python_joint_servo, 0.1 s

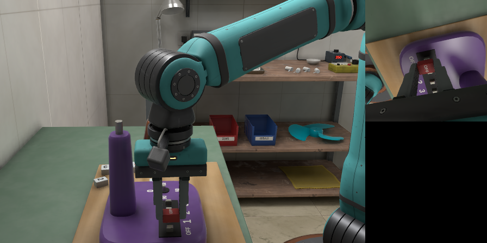R joints -6 -2 107 0 74 118, 628 64 86, 0 0 -100, 93 -36 0, 28. Camera 846 565 425, -41 -86 -32, -90 43 0
arm.servo_j([-0.113, -0.028, 1.871, -0.004, 1.299, 2.058])
arm.gripper.move(0.028)

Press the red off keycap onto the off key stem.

arm.servo_j([-0.114, -0.026, 1.870, -0.002, 1.294, 2.059])
arm.gripper.move(0.000)
